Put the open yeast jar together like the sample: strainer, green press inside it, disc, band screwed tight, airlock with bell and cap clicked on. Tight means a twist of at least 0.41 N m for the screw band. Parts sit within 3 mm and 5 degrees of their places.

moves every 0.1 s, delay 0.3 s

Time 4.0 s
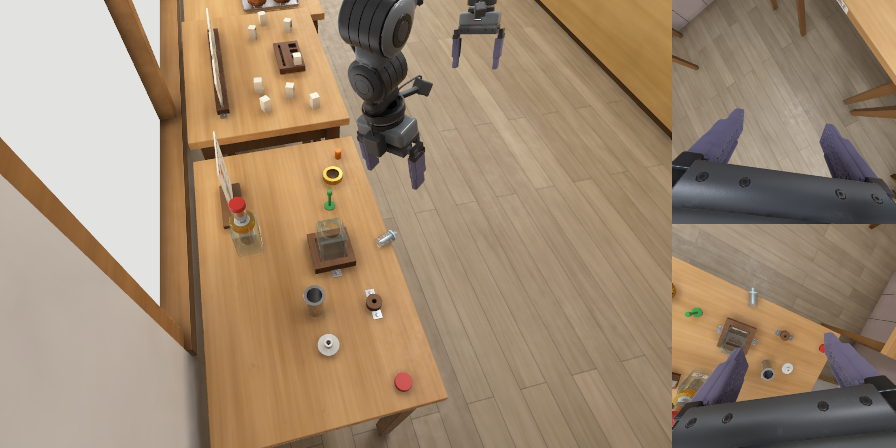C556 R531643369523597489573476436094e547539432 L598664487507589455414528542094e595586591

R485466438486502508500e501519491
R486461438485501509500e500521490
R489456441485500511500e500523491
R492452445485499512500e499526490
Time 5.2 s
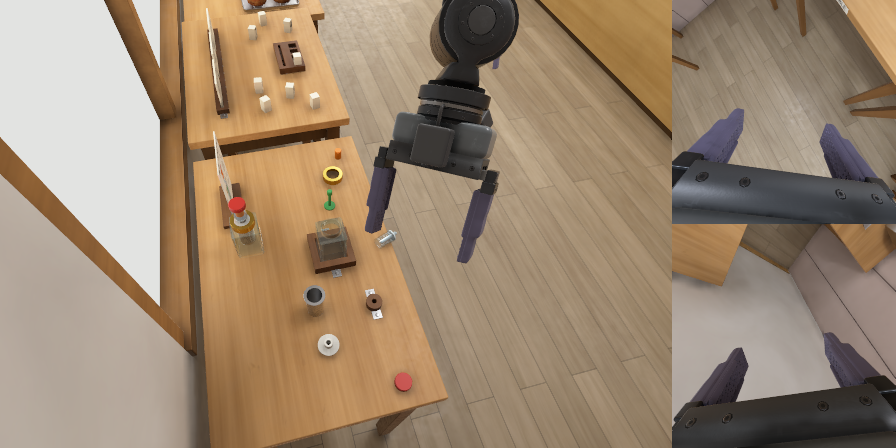C556 R528591305480571433588482455094e545566420 L598664487507589455414528542094e595586591

R536491498489494521500e493527497
R535499502490495520500e492525497
R533505504491495519500e491524498
R530512505492495519500e491523499
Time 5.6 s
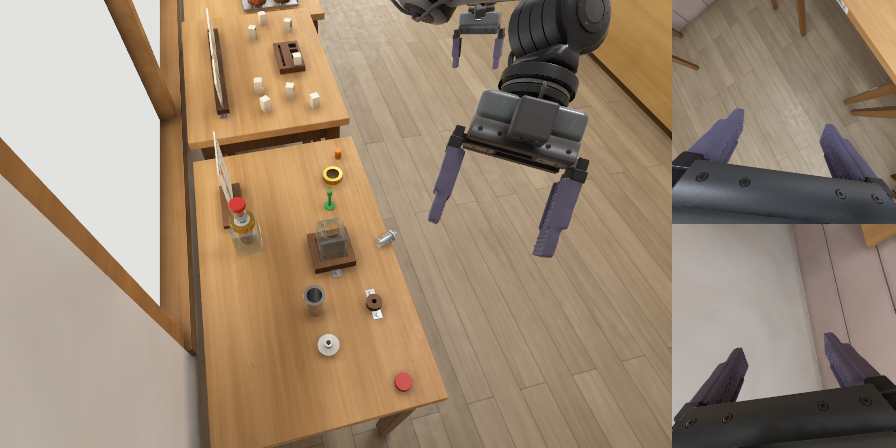C556 R542581301468550419594503465094e542578418 L598664487507589455414528542094e595586591

R526516506493495518500e491522499
R522518507494495517500e492520500
R519518507494496515500e492517500
R515518507495496513500e493516500
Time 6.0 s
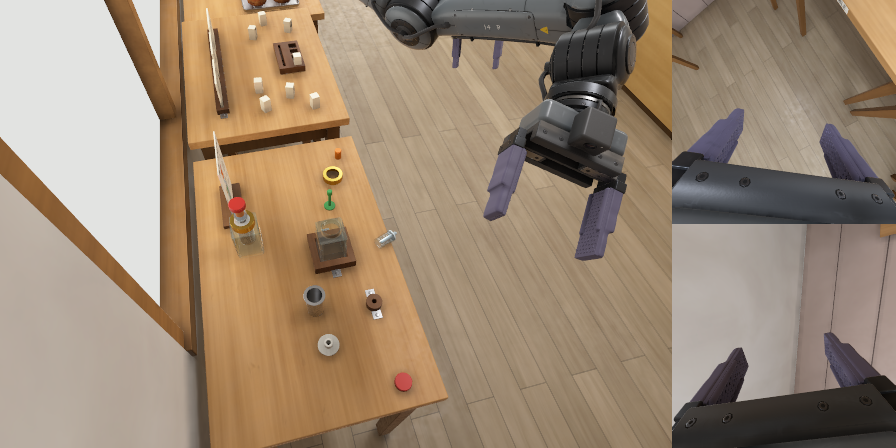C556 R557584303463528412592527470094e539588417 L598664488507589455414528542094e595586591

R511517506496497511500e493513500
R508515504496498509500e495509501
R506512503497498507500e496508500
R504508503499498505500
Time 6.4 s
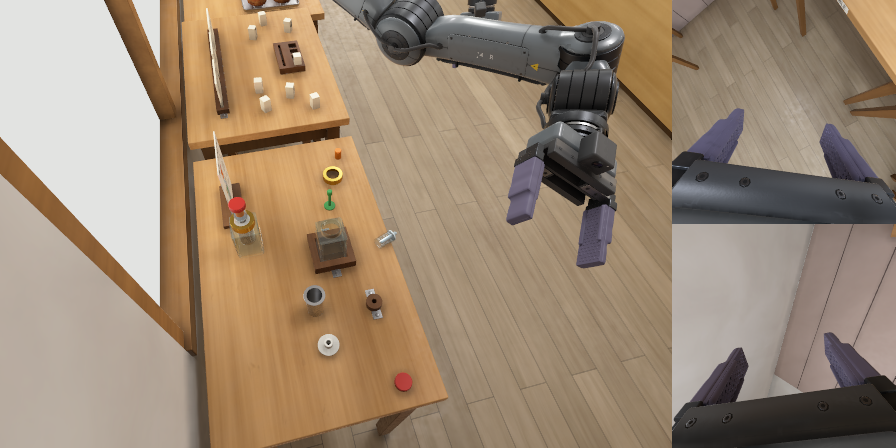C556 R564592306464513408585544472094e535596417 L598664488507589455414528542094e595586591

hold
R501501500
hold
hold
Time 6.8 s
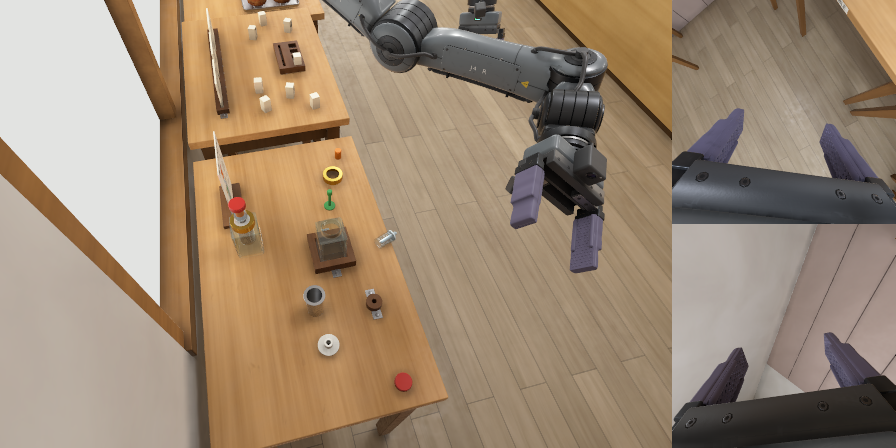C556 R566597308465506406582551473094e533600417 L598664488507589455414528542094e595586591

hold
R500501500
R499504500501500500500
R499509500503500499500
R499506495502498499500e494505495
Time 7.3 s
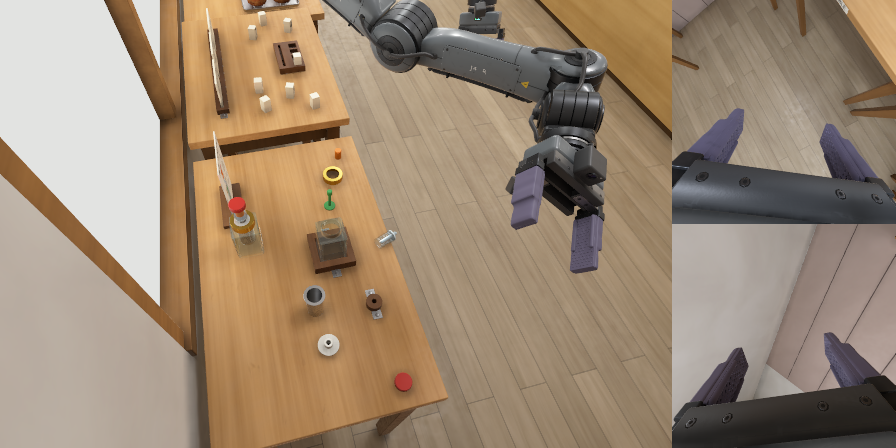C556 R566597308465506406582551473094e534600417 L598664487507589455414528542094e595586591

R500496486499494500500e487509488
R500489480498492501500e482511484
R504487479498489502500e478512482
R509488480498487505500e473513481
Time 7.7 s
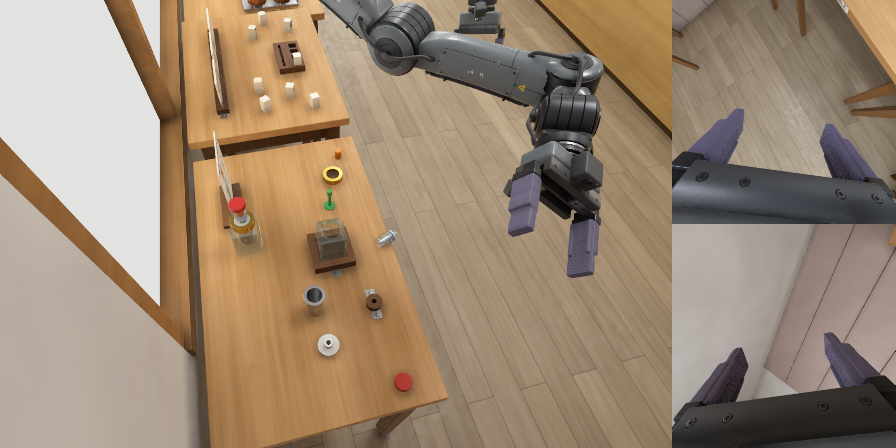C556 R566599306468508406583551476094e532601416 L598664488507589455414528542094e595586591

R513490484498485508500e469513479
R517496490500483512500e464514477
R521505498502481516500e459514477
R523513506503481521500e456510476
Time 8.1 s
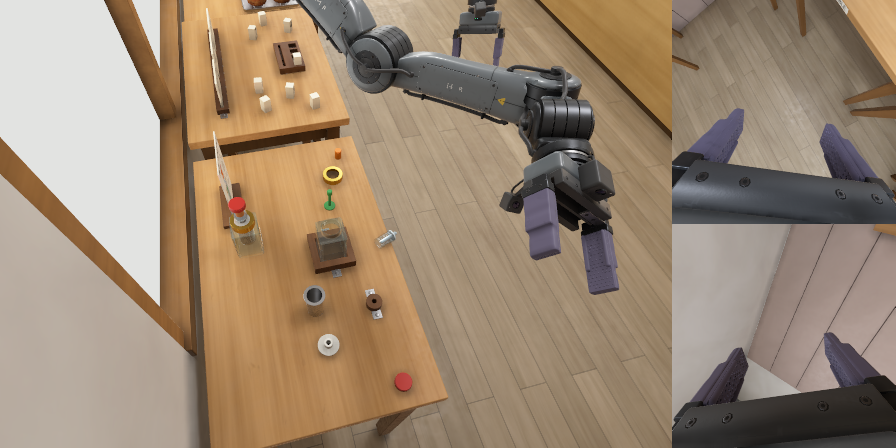C556 R569594297484504401583555489094e523605408 L598664487507589455414528542094e595586591

R530504511495480526500e456501475
R537492516486476529500e457494473
R541498523483474532500e456489474
R537518530485473535500e456485475
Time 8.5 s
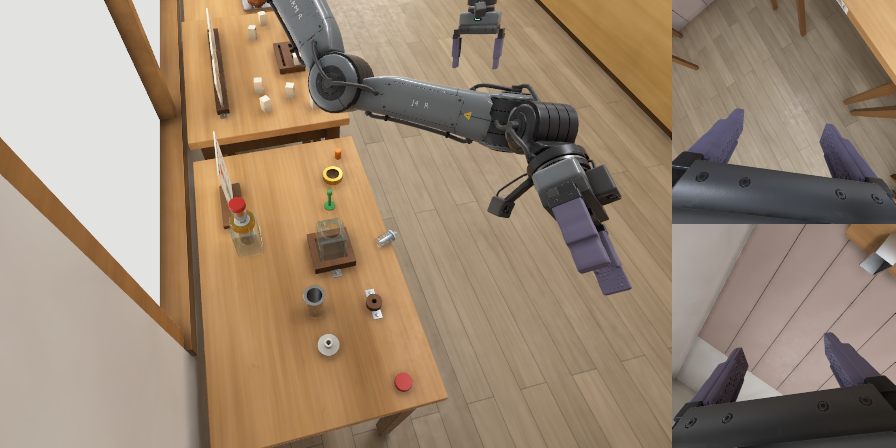C556 R578596298510505401565576510094e506611398 L598664488507589455414528542094e595586591

R527542535487474538500e455482477
R512564537490475540500e454479480
R494582537493476541500e455476482
R473594536496478541500e456473485
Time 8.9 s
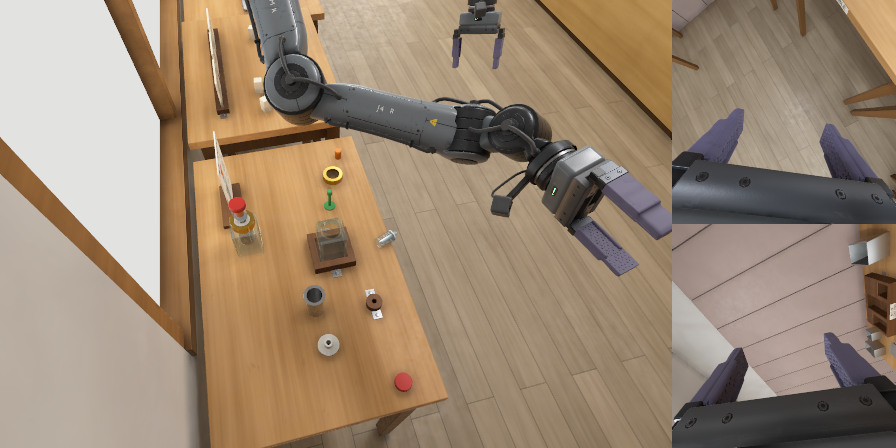C556 R594600309547498412516599506094e488606387 L598664488507589455414528542094e595586591

R451600533499481542500e459472488
R431600530501484542500e461470491
R415593526503486540500e466469493
R403582524505489538500e468470496
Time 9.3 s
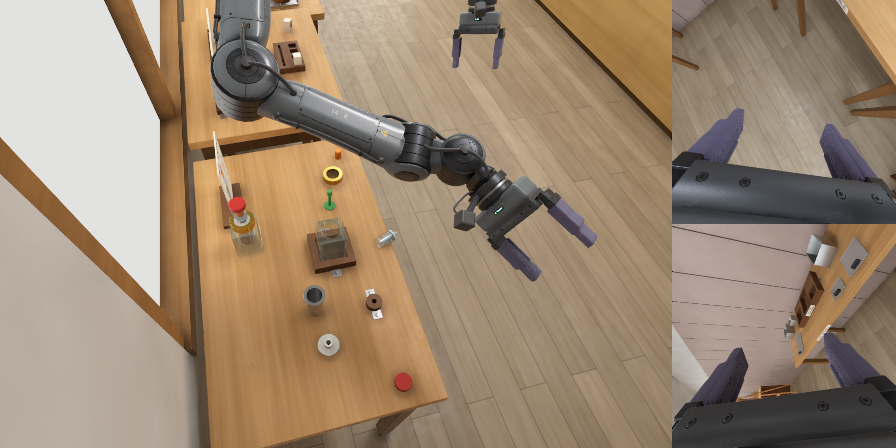C556 R588637324567527431455589491094e469596379 L598664487507589455414528542094e595586591

R396569523506491535500e471470498
R396555522507493532500
R401541520507496528500
R409530519507497525500
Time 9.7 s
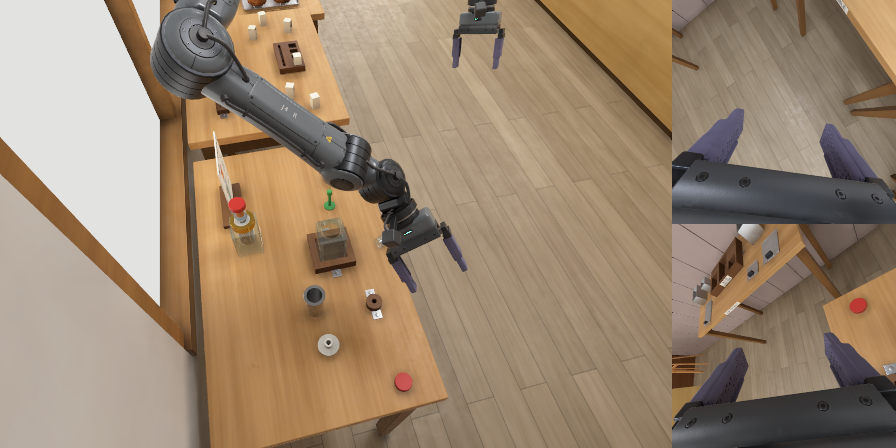C556 R549676335550566444415550482094e453583376 L598664487507589455414528542094e595586591

R421520518506498521500
R438512514505499516500
R456507511504499511500
R473504507503500507500
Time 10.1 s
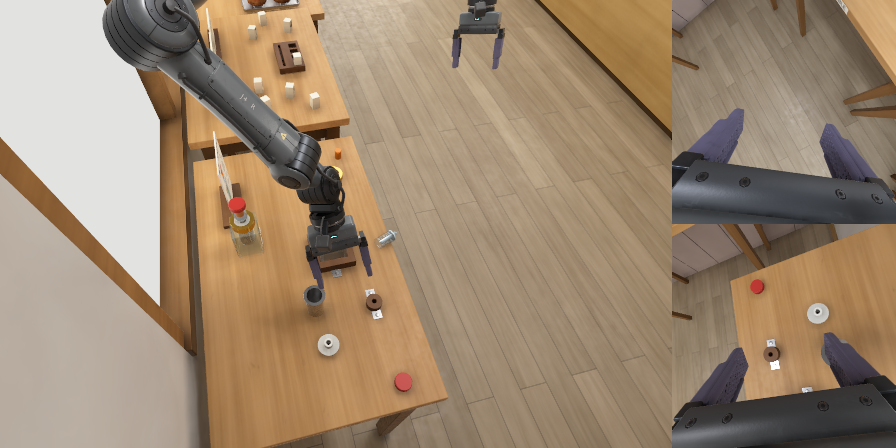C556 R506692344522585453403514479094e443573377 L598664488507589455414528542094e595586591

R489502503
hold
hold
hold
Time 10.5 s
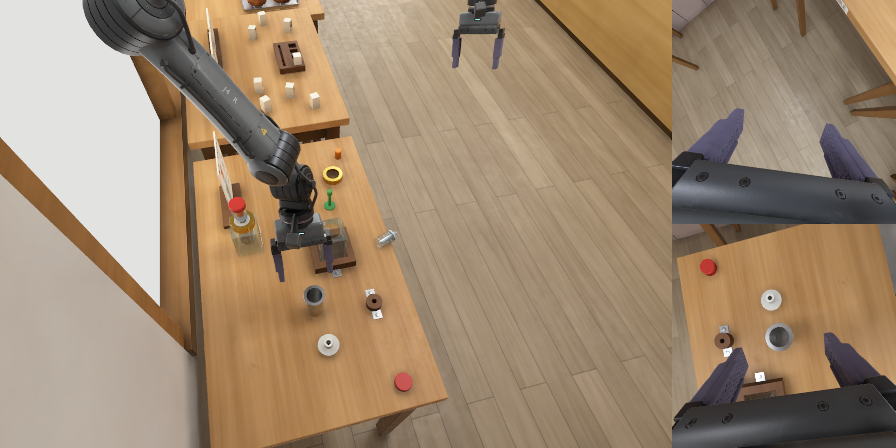C556 R489695348510590457402500479094e440568377 L598664488507589455414528542094e595586591

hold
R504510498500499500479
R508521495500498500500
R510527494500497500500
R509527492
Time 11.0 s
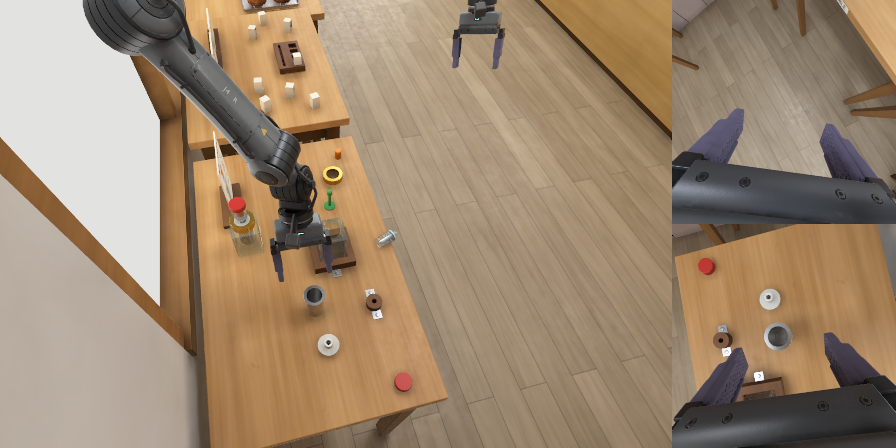C556 R489696347509590458402500479094e440568377 L598664487507589455414528542094e595586591

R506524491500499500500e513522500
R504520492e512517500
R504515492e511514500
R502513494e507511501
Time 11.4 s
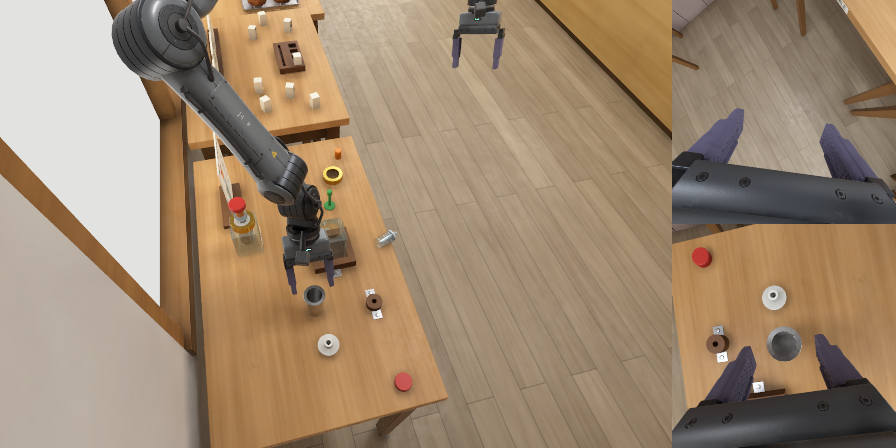C556 R493709344511590458403500475073e446580377 L598664488507589455414528542094e595586591

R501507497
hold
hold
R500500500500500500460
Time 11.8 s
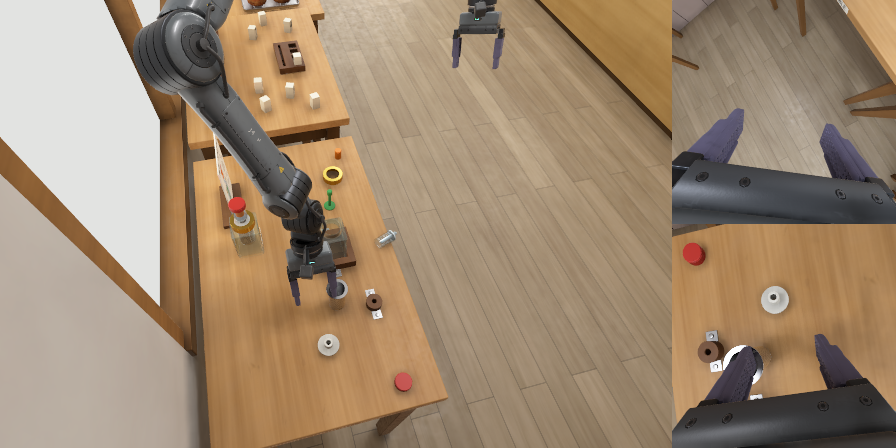C556 R494714341511590458403500475073e449584377 L598664487507589455414528542094e595586591

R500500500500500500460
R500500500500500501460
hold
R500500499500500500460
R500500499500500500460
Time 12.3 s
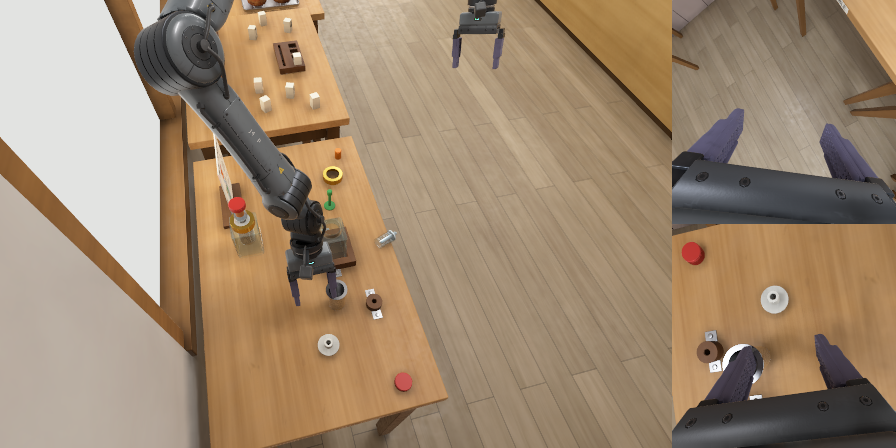C556 R494714341511590458403500475073e449584378 L598664487507589455414528542094e595586591

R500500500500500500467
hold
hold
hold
